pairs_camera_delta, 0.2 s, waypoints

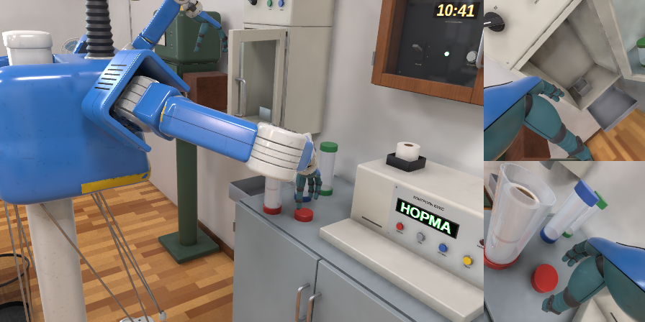R 194 117 1234, -3 94 35, 56 -27 78, 78, tips 16 0 124, 22 93 125, 4 93 125. L -114 -416 1520, -3 94 34, -86 15 -48, 96, tips 15 12 123, 21 -106 124, 4 -106 125. Base. Camera 1399, 3 -94 -35

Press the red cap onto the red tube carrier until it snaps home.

R: position x=+0 y=+1 z=+0 rotation rx=+0.0 ry=+0.1 rz=+0.0 grip=-1 thumb thumb_x=+0 thumb_y=+0 thumb_z=+0 index index_x=+0 index_y=+0 index_z=+0 middle middle_x=+0 middle_y=+0 middle_z=+0 | L: position x=+0 y=+0 z=+0 rotation rx=+0.0 ry=+0.0 rz=-0.1 | base forward=+0 left=+0 turn_left=+0.0
